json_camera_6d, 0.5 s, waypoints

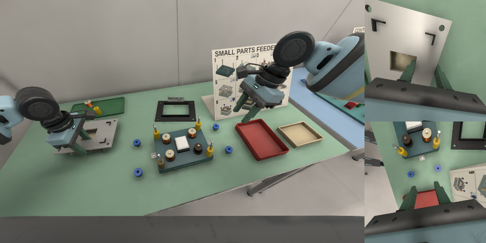R 203 -25 436, -24 68 69, -26 -73 63, 44. L -371 91 485, 1 66 75, 15 74 -65, 47. Base. Head 0 49. Camera 1337, 0 -66 -75
{"right": {"position": [0.203, -0.025, 0.436], "rotation": [-0.935, 0.025, -0.354, -0.260, -0.729, 0.634], "gripper": 0.044}, "left": {"position": [-0.371, 0.091, 0.485], "rotation": [0.989, -0.119, 0.093, 0.150, 0.743, -0.652], "gripper": 0.047}, "base": [0.000, 0.000, 0.000], "head": [-0.001, 0.849]}

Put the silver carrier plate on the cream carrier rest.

{"right": {"position": [0.204, -0.025, 0.436], "rotation": [-0.935, 0.026, -0.354, -0.260, -0.729, 0.633], "gripper": 0.044}, "left": {"position": [-0.370, 0.101, 0.497], "rotation": [0.989, -0.117, 0.094, 0.150, 0.753, -0.641], "gripper": 0.058}, "base": [0.000, 0.000, 0.000], "head": [-0.001, 0.849]}
